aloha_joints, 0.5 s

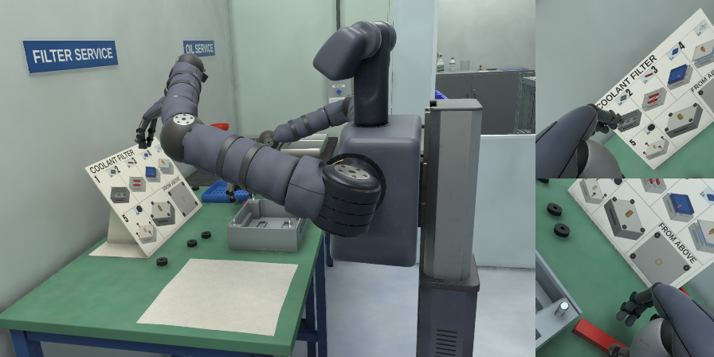R joints -50 106 33 101 102 -34 -8, 527 -397 897, 0 0 -100, 90 43 0, 30, tips 15 24 124, 24 70 126, 6 70 125, -10 40 66, -22 39 60. L joints 106 -3 -72 63 63 -97 61, 605 -85 1163, 0 0 -100, -100 0 0, 96, tips 15 12 123, 21 -106 124, 4 -106 125, -13 -107 122, -28 -104 102. Torso joints 638. Base. Camera -55 943 1396, 33 -90 -28, -94 -32 -6
[1.854, -0.046, -1.249, 1.102, 1.094, -1.689, 1.060, 1.00, 0.015, 0.012, 0.123, 0.021, -0.106, 0.124, 0.004, -0.106, 0.125, -0.013, -0.107, 0.122, -0.028, -0.104, 0.102, -0.868, 1.844, 0.582, 1.767, 1.778, -0.597, -0.139, 0.32, 0.015, 0.024, 0.124, 0.024, 0.070, 0.126, 0.006, 0.070, 0.125, -0.010, 0.040, 0.066, -0.022, 0.039, 0.060, 0.638, 0.000, 0.000, 0.000]

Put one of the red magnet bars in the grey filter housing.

[1.854, -0.046, -1.249, 1.103, 1.094, -1.689, 1.061, 1.00, 0.015, 0.012, 0.123, 0.021, -0.106, 0.124, 0.004, -0.106, 0.125, -0.013, -0.107, 0.122, -0.028, -0.104, 0.102, -0.923, 1.827, 0.566, 1.753, 1.796, -0.540, -0.206, 0.32, 0.015, 0.024, 0.124, 0.024, 0.070, 0.126, 0.006, 0.069, 0.125, -0.010, 0.041, 0.066, -0.021, 0.039, 0.060, 0.638, 0.000, 0.000, 0.000]
